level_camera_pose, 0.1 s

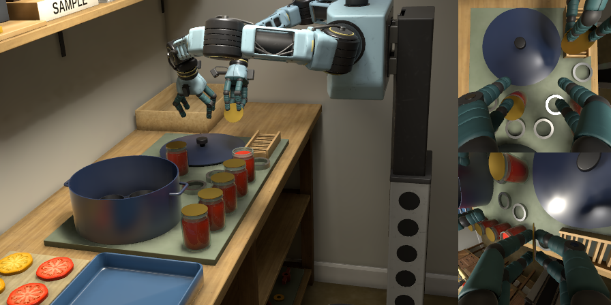R -21 589 1871, -15 84 -53, 26 55 80, 0, tips 19 -8 131, 19 7 131, -19 8 130, -19 -8 131. L -130 567 1794, 11 92 37, 95 1 -30, 65, tips 18 40 131, 19 -41 132, -19 -40 131, -19 40 131. Base. Camera 777, -2 37 93, 100 6 0
R495647718485584447526555580000t500500500i500500500m500500500r500500500 L467642699511592537595501470065t500500500i500500500m500500500r500500500 B500500500

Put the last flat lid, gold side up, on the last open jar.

R488640720479571433522570568000t500508496i500487494m500489495r500511495 L480633704519575563595501470065
